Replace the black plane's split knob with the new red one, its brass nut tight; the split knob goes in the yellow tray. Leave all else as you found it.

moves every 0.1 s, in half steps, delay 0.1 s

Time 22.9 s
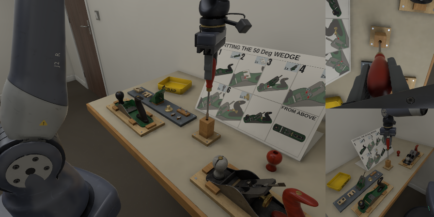C531 R532559388500600500451500413028e465479342

R499508499
R499506499
R499504499
hold
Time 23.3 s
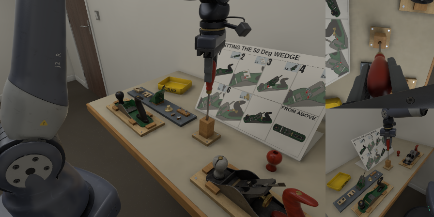C531 R532561388500600500451500413028e465479342

hold
hold
R499510499
R499524499
R499536499
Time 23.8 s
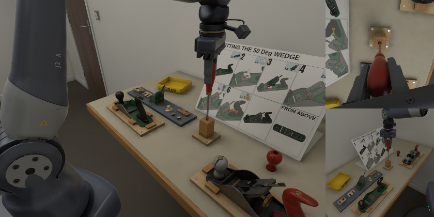C531 R532564388500600500451500413028e466480343

R498544496504500498500
R497544492507500498500
R498538490507500498500
R498528493
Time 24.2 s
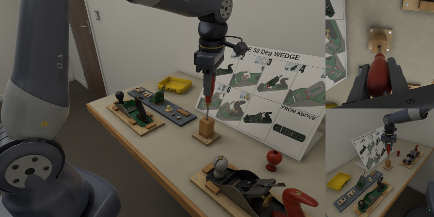C531 R532573387501600504451504413028e467480342

R498516496
R500508497
hold
hold
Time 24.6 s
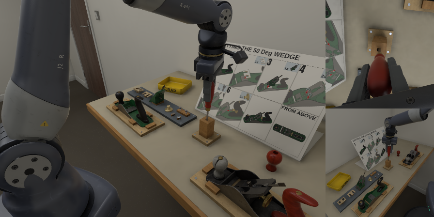C531 R532576386501600504451504413028e467480343

hold
R499498499500500500520
hold
hold
hold
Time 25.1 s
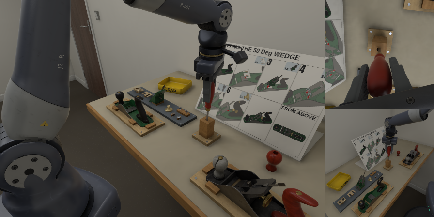C531 R532575386501600504451504413042e467480342

hold
hold
R504498496500504500500
R515494490497508500500
R526488478496516502500
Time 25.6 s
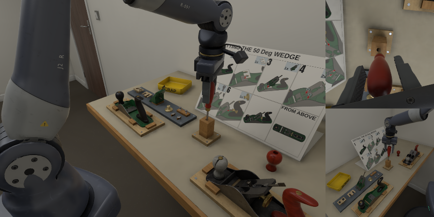C531 R532575386501600504449504414048e468481342

R536484465494524503503
R533484462494530503500
R519490465496534502497
R502496469499536499494
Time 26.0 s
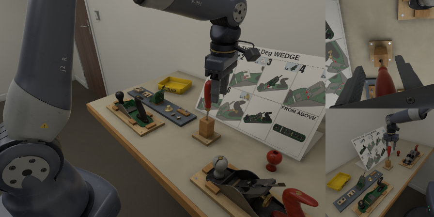C531 R539572379499600500434500425051e471482341

R493498466500538500500
R490498466500536500500
R490498466500536500500
R486498465500536500495
